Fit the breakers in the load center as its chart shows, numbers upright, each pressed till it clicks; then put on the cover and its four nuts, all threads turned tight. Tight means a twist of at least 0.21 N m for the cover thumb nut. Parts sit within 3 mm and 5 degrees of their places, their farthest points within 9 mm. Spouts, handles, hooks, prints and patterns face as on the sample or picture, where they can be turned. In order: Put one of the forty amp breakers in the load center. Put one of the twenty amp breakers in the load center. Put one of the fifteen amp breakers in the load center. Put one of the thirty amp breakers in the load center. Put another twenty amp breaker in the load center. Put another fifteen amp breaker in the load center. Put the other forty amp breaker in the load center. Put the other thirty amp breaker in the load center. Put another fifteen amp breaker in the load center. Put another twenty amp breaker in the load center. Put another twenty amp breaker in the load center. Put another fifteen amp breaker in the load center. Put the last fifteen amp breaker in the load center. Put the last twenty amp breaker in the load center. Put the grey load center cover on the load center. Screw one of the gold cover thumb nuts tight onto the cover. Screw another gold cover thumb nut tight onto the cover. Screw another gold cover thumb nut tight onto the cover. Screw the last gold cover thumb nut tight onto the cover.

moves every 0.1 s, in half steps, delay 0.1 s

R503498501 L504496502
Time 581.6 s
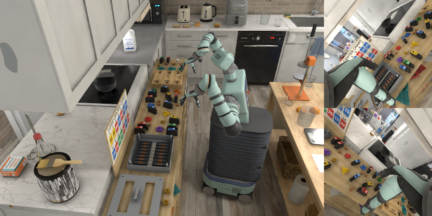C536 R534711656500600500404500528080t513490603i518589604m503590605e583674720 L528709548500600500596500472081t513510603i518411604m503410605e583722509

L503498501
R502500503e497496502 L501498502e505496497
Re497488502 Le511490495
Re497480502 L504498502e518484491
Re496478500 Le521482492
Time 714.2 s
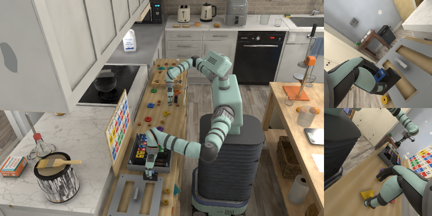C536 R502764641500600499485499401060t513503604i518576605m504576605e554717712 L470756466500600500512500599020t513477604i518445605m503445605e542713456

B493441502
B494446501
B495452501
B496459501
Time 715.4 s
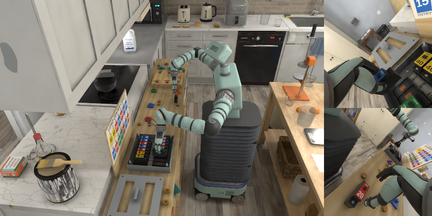C536 R511764680500600500486500401060t513503604i518576605m504576605e563717755 L480756505500600500512500599020t513477604i518445605m504445605e553713499

hold
R511508507 L501504509497502499500
R517520508500502500500 L497514511
R511526507 L498510508497502499500
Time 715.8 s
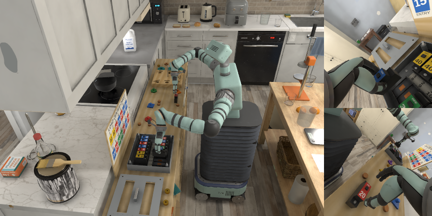C536 R512766680500600499486499401060t513503604i518576605m504576605e564717755 L480757506500600499512501599020t513477604i518445605m504445605e552713500

R507528503
R504516502 L503498501
R503504501
R503498501
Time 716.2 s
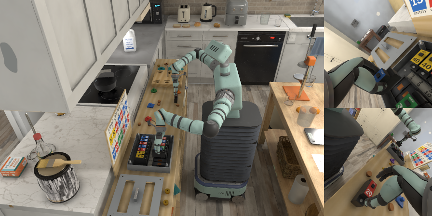C536 R513771681500600500485500401060t513503604i518576605m504576605e565720756 L480759507501600498513502599020t513477604i518445605m504445605e551715500

hold
R503500501t500504500i500496500m500497500 L502498499
R502514499501502502500t500506500i500494500m500495500 L502510499
R501528497i500494500 L501526497
R501528497t500505500i500494500m500495500 L502540499
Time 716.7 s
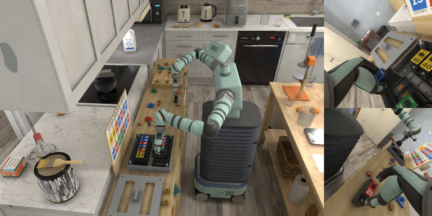C536 R513772681500600500484500401054t513506604i518572605m504573605e565720756 L480760506501600498513502599020t513477604i518445605m504445605e551715500

R502522499t500505500i500495500m500495500 L503548501501498502500
R503512501i500495500m500495500 L503542501
Rt500499500i500500501m500495500 L503532501500500500500
Rt500504500i500498500m500499500 L503520501
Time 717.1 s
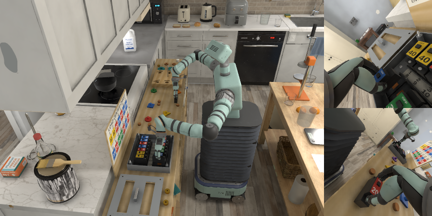C536 R513778680500600500484500401045t513510604i518567605m504568605e565723756 L480770506500600498512502599020t513477604i518445605m504445605e551720500

Rt501512499i500493499m500498500 L503508501
Rt502521497i500487498m500496499
R501500502t502522497i500487498m500494499
Rt501522496i499485498m500492499
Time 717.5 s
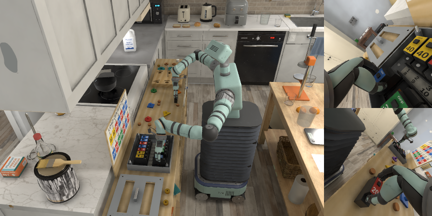C536 R513778680500600500484500401043t513511604i518566605m504567605e565723756 L480774506501600498512502599020t513477604i518445605m504445605e551721500

L501496502
R503498501 Lt503481494m500507498
R503484501 L501500502
R501468502 L504502502
R503450501 L504504502
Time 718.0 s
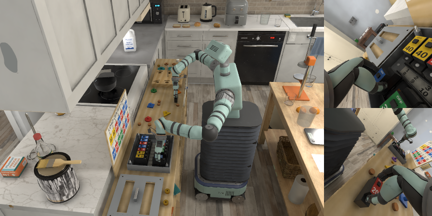C536 R513776681500600500484500401042t512511605i517566606m503567605e565723756 L479774506501600498512502599020t514478604i518445605m504445605e551722500

R503434501 L503504501
R503430501 L503508501
R503434501 L503510501
R500446500 L501506502
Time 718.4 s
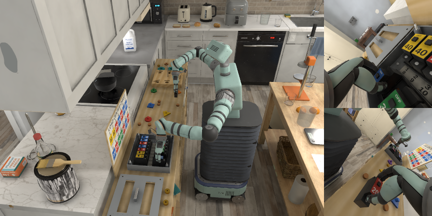C536 R513764681499600500484500401042t512511605i517566606m503567605e565717756 L480775506500600498512502599020t514477604i518445605m504445605e551723500

R500460500
R500478500
R502492499
hold
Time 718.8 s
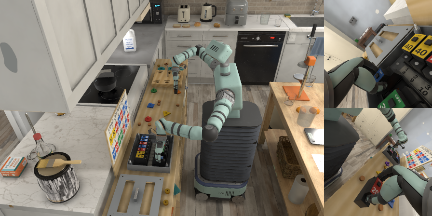C536 R513756681500600500484500401042t512511605i517566606m503567605e565713756 L480776506500600498512502599020t514477604i518445605m504445605e551723500

hold
hold
hold
R499496498
hold
R500498500
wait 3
L502502499
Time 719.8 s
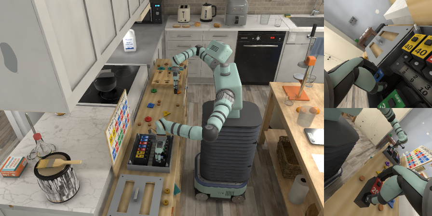C536 R513756681500600500484500401042t512511605i517566606m503567605e565713756 L480776506500600498512502599020t514477604i518445605m504445605e551723500

L502496499
L501490502
R502496499 L501484502
L503482501
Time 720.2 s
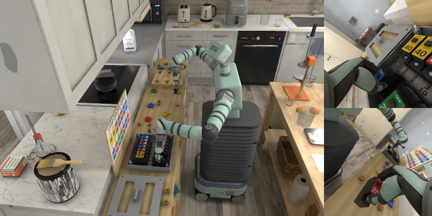C536 R513756681500600500484500401042t512511605i517566606m503567605e565713756 L479775506501600498512502599020t514477604i518445605m504445605e551722500

L504484500
hold
L503494501
hold
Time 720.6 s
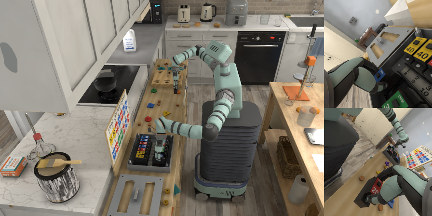C536 R513756681500600500484500401042t512511605i517566606m503567605e565713756 L480773506500600498512502599020t514477604i518445605m504445605e551721500

Lt501481494m500507497
hold
L504500502498504497500
L504504502497506492500
L503504501
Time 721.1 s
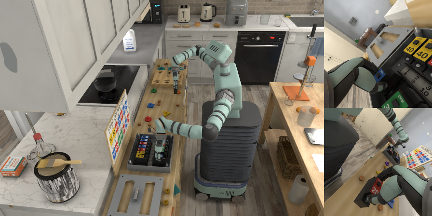C536 R513756681500600500484500401042t512511605i517566606m503567605e565713756 L480773506502600498514502599020t514477604i518445605m504445605e551721500

L503502501
L503504501
L503506501
L503508501
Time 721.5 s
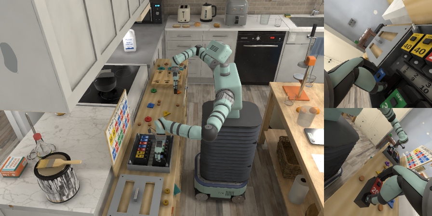C536 R513756681500600500484500401042t512511605i517566606m503567605e565713756 L480775506504600497515502599020t514477604i518445605m504445605e550722500

L504508500t500481494
L504506500
hold
L507504500
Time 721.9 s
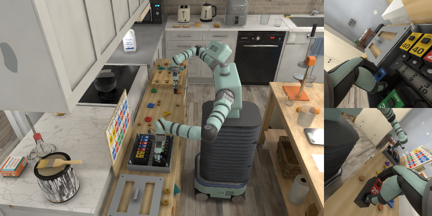C536 R513756681500600500484500401042t512511605i517566606m503567605e565713756 L479776506504600497515502599020t515477604i518445605m504445605e550723500

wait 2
L506500498t498481494
L506496498
L507490500
L507486500
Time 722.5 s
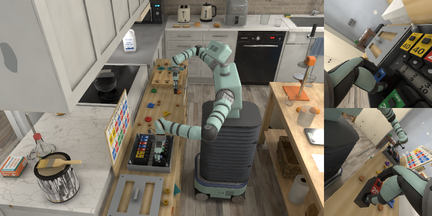C536 R513756681500600500484500401042t512511605i517566606m503567605e565713756 L480775506504600497515502599020t514477604i518445605m504445605e550723500

L504484500
L502484499
L500488500
L501492502
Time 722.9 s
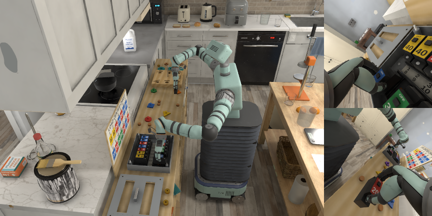C536 R513756681500600500484500401042t512511605i517566606m503567605e565713756 L480773506504600497515502599020t512477604i518446605m504445605e550721500

hold
hold
L501500502501492502500t502481494m500508497
L499506503500486504500
hold
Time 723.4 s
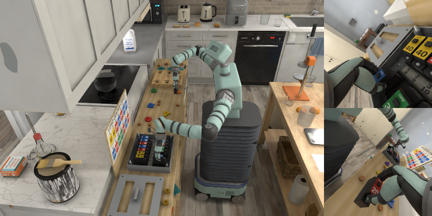C536 R513756681500600500484500401042t512511605i517566606m503567605e565713756 L480773506504600498513502599020t512477604i518446605m504445605e550721500

L503502501501498502500
L503504501
L503506501
L503506501
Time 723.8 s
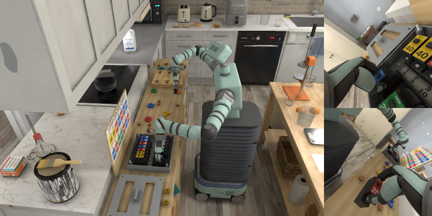C536 R513756681500600500484500401042t512511605i517566606m503567605e565713756 L479775506502600498509502600020t512477604i518446605m504445605e549722501

L503506501
Lt503481494
L503500501
hold
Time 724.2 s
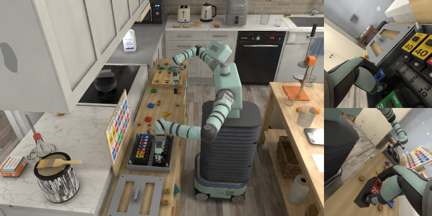C536 R513756681500600500484500401042t512511605i517566606m503567605e565713756 L479776506502600498509502600020t512477604i518446605m504445605e549723501

hold
L501502502t504475491i499516494m500510496
L501504502t504474490
L503510501i499517494
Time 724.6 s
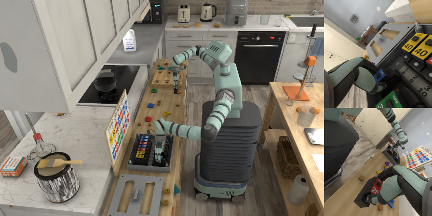C536 R513756681500600500484500401042t512511605i517566606m503567605e565713756 L479776506502600498509502600019t512477604i518446605m503445605e549723501

L503518501
L503522501
L503526501
hold
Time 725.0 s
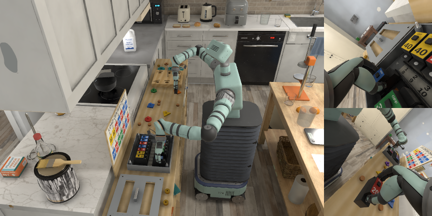C536 R513756681500600500484500401042t512511605i517566606m503567605e565713756 L479777506501600498509502600019t512476604i518445605m503444605e549724501

hold
hold
hold
R494496483500514500500 L503514501t502487496i500509497m500505498
R485496469500532500500 L503504501t501500500i500501500m500501500
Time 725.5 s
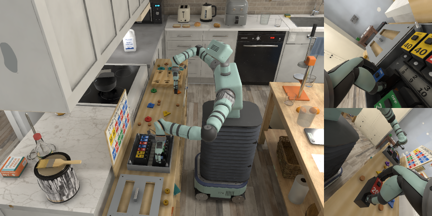C536 R513756681500600500482500402042t512511605i517566606m503567605e565713756 L479777506501600497509502600019t512476604i518445605m503444605e549724501

R478494454500554500500 L502502499t500501500i500499500m500499500
R476496444500570500500 L503496501t500502500i500499500m500499500
R475496438500578500500 L503474501t500501500i500498500m500498500
R473494434499584503500 L503452505500502500500t500502500i500498500m500498500
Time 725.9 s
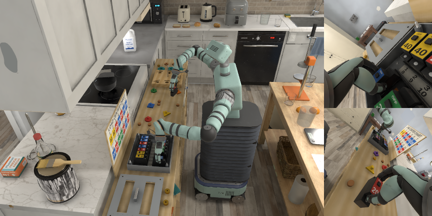C536 R508756670501600501442501419042t512511605i517566606m503567605e560712753 L479776506502600498509501600024t512479604i518443605m503442605e549723501

R472494433499586503500 L500440526500514500500t500506500i500494500m500494500e498486501
R472494433499584503500 L494440551500530500500t501506500
R471494435499582503500 L490460582500548500500
R472496440499578503500 L488486605500562500500
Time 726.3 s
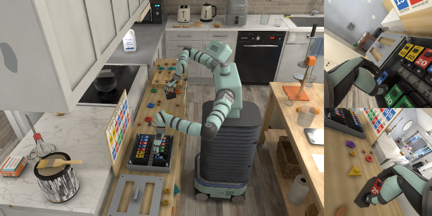C536 R501756655501600500405501470042t512511605i517566606m503567605e541708739 L478764514501600498525502597034t512484604i518437605m503437605e549719501

R478496454499560503500 L487496615503568501500
R486494471502540503500 L486498617503570501500
R496494486501522502500 L485496618503572501500e467552526
L486496620503572501500
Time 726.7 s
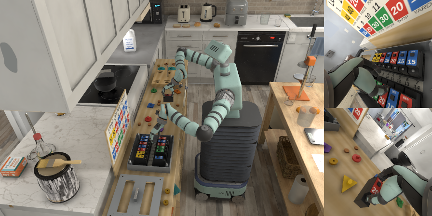C536 R496755646500600500400500510042t512511605i517566606m503567605e528701719 L474764539500600498570501571036t513485604i518437605m503436605e545725503

R502498503 L486498620503570501500
L485498618503570501500
L486498613503570501500
L487498607503566501500
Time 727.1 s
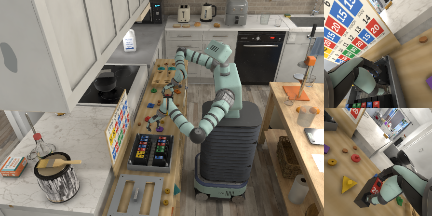C536 R496756646500600500401500511042t512511605i517566606m503567605e527700717 L470764565500600499597501525036t513485604i518437605m503436605e537735510

L491498586502552499500
L493498561502536499500
L497498533503518501500
R503496501
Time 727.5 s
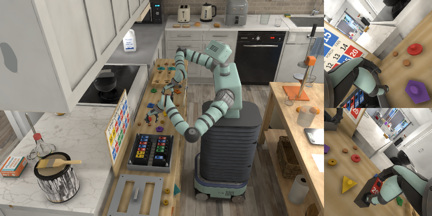C536 R496756646500600500401500511042t512511605i517566606m503567605e527700717 L468764581500600499600500490036t513485604i518437605m503436605e530741518

hold
hold
hold
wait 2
R504498502
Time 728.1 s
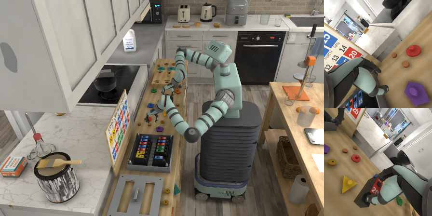C536 R496756646500600500401500511042t512511605i517566606m503567605e527700717 L468764582500600500599500489036t513485604i518437605m503436605e530741519

L504496502
R504496502
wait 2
B500502500
B500507500
B500515499
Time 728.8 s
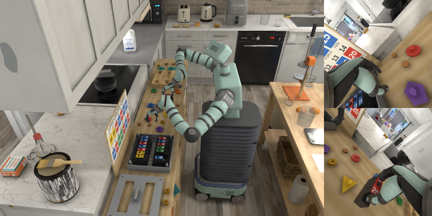C536 R497756646500600500401500511042t512511605i517566606m503567605e528700717 L468764582500600500599500490036t513485604i518437605m503436605e530741518

B500523499
B500531499
B500538499
B500545498
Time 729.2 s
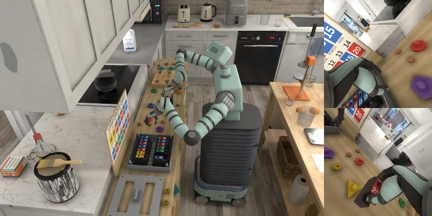C536 R496756637500600499401500511042t512511605i517566606m503567605e527700708 L467764573500600500599500489036t513485604i518437605m503436605e528741509

B501551498
B501555498
B500559498
B500564497
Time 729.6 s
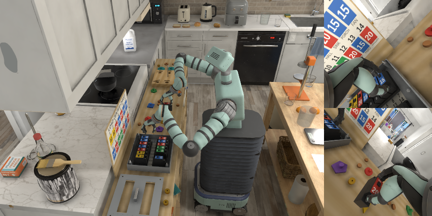C536 R493756615500600499401500512042t512511605i517566606m503567605e524700686 L464764552500600500599500489036t513485604i518437605m503436605e525741488

B500567497
B500568497
B501569498
B501569498
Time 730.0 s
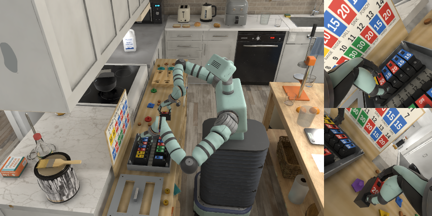C536 R490756587500600500401500513042t512511605i517566606m503567605e522700658 L460764523500600500599500488036t513485604i518437605m503436605e520741459

B500568497
B500566497
B500563498
B500559498
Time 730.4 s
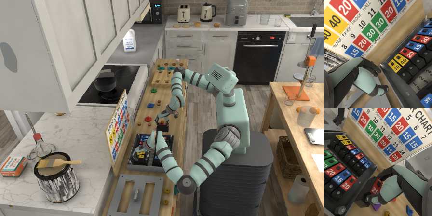C536 R485756557500600500401500513042t512511605i517566606m503567605e518700628 L455764494500600500599500487036t513485604i518437605m503436605e515741429

B501555498
B501550498
B500544498
B500538498
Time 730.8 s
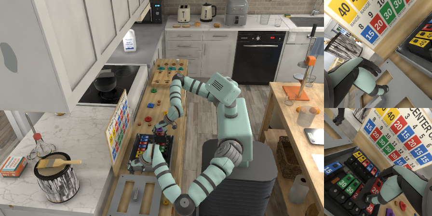C536 R482755536500600500401500514042t512511605i517566606m503567605e515700604 L452764473500600500599500486036t513485604i518437605m503436605e511741406

B500531499
B500523499
B500514499
B500507500
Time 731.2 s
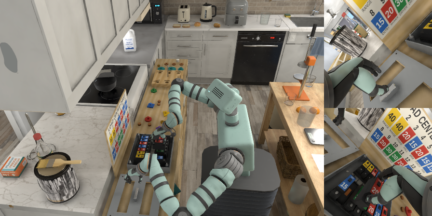C536 R480756519500600500401500514042t512511605i517566606m503567605e514700591 L449764456500600500599500486036t513485604i518437605m503436605e508741392

hold
hold
hold
hold
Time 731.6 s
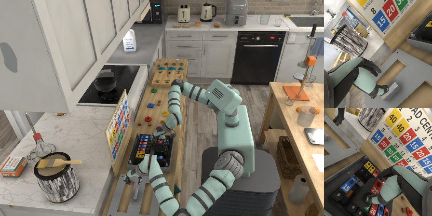C536 R480756519500600499401500514042t512511605i517566606m503567605e514700589 L449764456500600500599500486036t513485604i518437605m503436605e508741390

R503496486 L506500487t500499500i500501500
R504498476503498501500 L511506476500498500500t500498500
R507502474504498500500 L512524474t501489499i499507499m500503500
R507506477503498498500 L508540479500498500500t500500501i500501500m500501500
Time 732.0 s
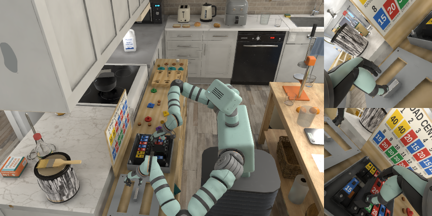C536 R480756516500600501401499514042t512511605i517566606m503567605e512700586 L450765453500600500599500487035t513484604i518437605m503436605e510741388

L505540490t500490499i500507499m500504500
R502498499 L504530500t499503501i500499501m500501501
L504514502m500501500
hold
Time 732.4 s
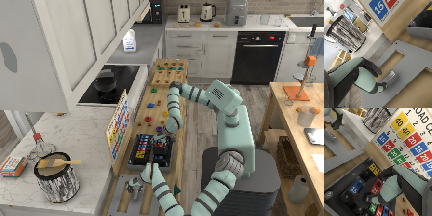C536 R480757512501600502401500513042t512511605i517566606m503567605e511700582 L451774450500600500599500487024t513478604i518443605m503439605e514746386

Lt500502500
hold
R503500501 L501500502
R503510501501500502500 L498514501
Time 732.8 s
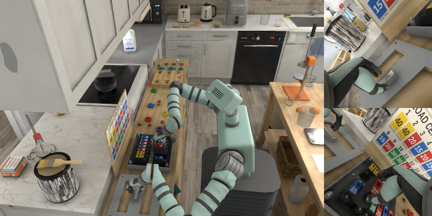C536 R481757512500600502401500513042t512511605i517566606m503567605e511700582 L451775450500600500599500487030t512482604i518440606m503439605e515746386

R504524502 L498528501
R502540503 L501530502
R501548502 L503524501
R503544501 L503516501
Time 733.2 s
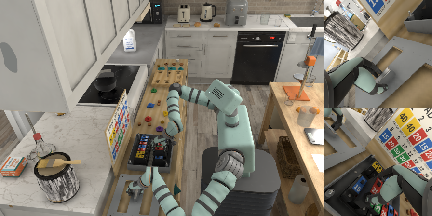C536 R480764513500600503401500513042t512511605i517566606m503567605e510704582 L450781450500600500599500487030t512482604i518440606m503439605e516749386

R504534502 L502506503
R504520502 L502500503
R503510501
R503502501 L503496501
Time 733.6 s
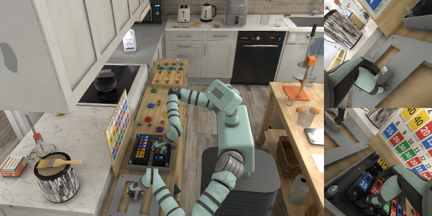C536 R480772513500600503401500513042t512511605i517566606m503567605e509709581 L450783450500600500599500487030t512482604i518440606m503439605e516751386

hold
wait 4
R504494502
hold
hold
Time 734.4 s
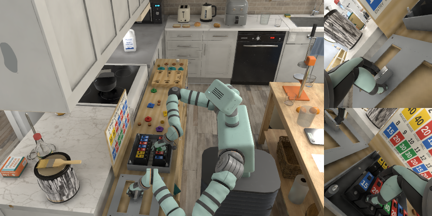C536 R481772513500600503401500513042t512511605i517566606m503567605e508710581 L450783450500600500599500487030t512482604i518440606m503439605e516751386

hold
Lt501492500i501505500m500505501
Lt500492501
Lt500492500i501505500m500505501
Lt501491500i500505500m500505501
Lt501492500i500505500m500505501
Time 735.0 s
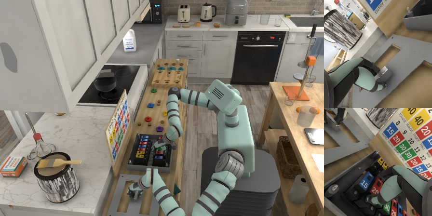C536 R481772513500600503401500513042t512511605i517566606m503567605e508710581 L450783450500600500599500487020t513476605i518444606m503443606e516751386

Lt501490499i500505500m500506500
Lt501486497i499505500m500507499
Lt501485496m500508498
Lt500486496
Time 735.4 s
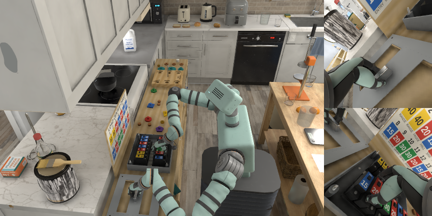C536 R481772513500600503401500513042t512511605i517566606m503567605e508710581 L450783450500600500599500487010t513470606i519447607m503447607e516750386

Lt499489497i499507499
Lt498492497m501508497
Lt498494497
Lt497496498
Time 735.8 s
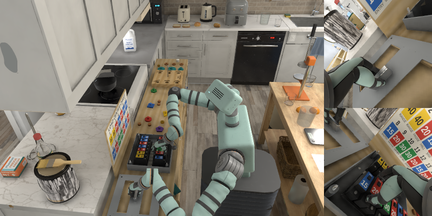C536 R481772513500600503401500513042t512511605i517566606m503567605e508710581 L450783450500600500599500487010t512470606i518448607m503448608e516750386

R501500502
R501504502
R501508502
R503510501
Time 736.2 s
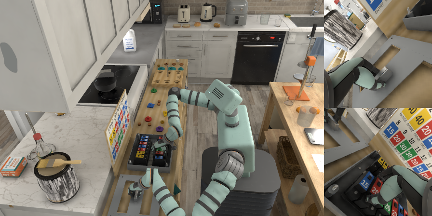C536 R480773513500600503401500513042t512511605i517566606m503567605e508710581 L450783450500600500599500487010t511473606i517450607m503450607e516750386

R503514501
R503516501t501521496i500485497m500492497
R503520501
R501522502
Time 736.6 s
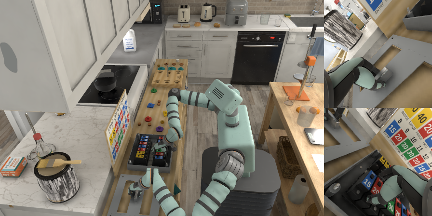C536 R480775513499600503401499513042t512511604i517566606m503566605e508712581 L450783450500600500599500487010t511473606i517450607m503450607e516750386

R502522503t502522496i500486498m500494500
hold
hold
R502512503t501511499i500493499m500496499 L498476501
